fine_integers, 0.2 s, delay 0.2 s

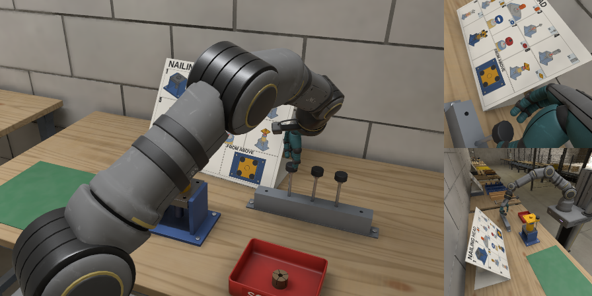R 625 -109 150, 0 0 -100, 90 44 0, 36, tips 12 15 104, 20 63 105, 5 64 105. Base. Camera -177 -264 605, 82 33 -47, 38 -92 0
62518,-10881,15050,16567,26666,12,3624,1235,1465,10433,1960,6341,10546,510,6356,10547,0,0,0

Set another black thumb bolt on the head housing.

62406,-10841,13260,16584,26682,139,2200,1239,2188,10434,1959,5540,10545,509,5559,10546,-10,-8,0
